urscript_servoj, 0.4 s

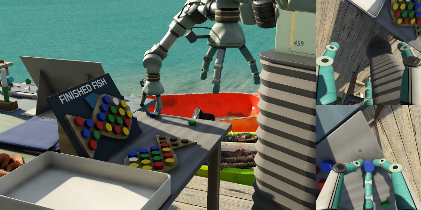R joints 65 93 -120 73 -78 45 -12, 190 -705 18, 0 0 -100, -86 51 0, 27, tips 0 -21 147, 19 11 147, -19 11 147. L joints 100 13 -86 98 -118 116 -43, 452 -7 340, 0 0 -100, 0 -100 0, 142, tips 0 82 147, 71 -41 147, -71 -41 147. Torso joints 477. Base. Camera 1198 739 601, -56 -78 -30, -81 58 -1
servoj([1.1404, 1.6152, -2.0994, 1.2770, -1.3565, 0.7809, -0.2084]) # right
rq_move(207) # right
set_thumb([0.000, -0.021, 0.147]) # right
set_index([0.019, 0.011, 0.147]) # right
set_middle([-0.019, 0.011, 0.147]) # right
servoj([1.7500, 0.2259, -1.5023, 1.7024, -2.0625, 2.0306, -0.7585]) # left
rq_move(0) # left
set_thumb([0.000, 0.082, 0.147]) # left
set_index([0.071, -0.041, 0.147]) # left
set_middle([-0.071, -0.041, 0.147]) # left
set_torso([0.477])
set_base([0.000, 0.000, 0.0000])

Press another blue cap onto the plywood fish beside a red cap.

servoj([1.1614, 1.6740, -2.0242, 1.3420, -1.4855, 0.8711, -0.1677]) # right
rq_move(240) # right
set_thumb([0.000, 0.004, 0.132]) # right
set_index([-0.011, -0.007, 0.126]) # right
set_middle([0.011, -0.007, 0.126]) # right
servoj([1.7499, 0.2266, -1.5020, 1.7036, -2.0625, 2.0307, -0.7579]) # left
set_base([0.000, 0.000, 0.0005])
